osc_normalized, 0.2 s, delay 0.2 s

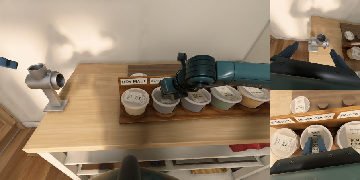R 465 -146 925, 56 10 -83, 18 -98 0, 19. L 418 381 1090, 70 -10 -71, -14 -99 0, 110. Base. Head -2 41. Camera 113 -3 1248, 75 -3 -66, -4 -100 0

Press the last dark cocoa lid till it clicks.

[0.000, 0.001, -0.048, 0.000, 0.000, 0.000, 0.66, 0.000, 0.000, 0.000, 0.000, 0.000, 0.000, -1.00, 0.000, 0.000, 0.000, 0.000, 0.000]
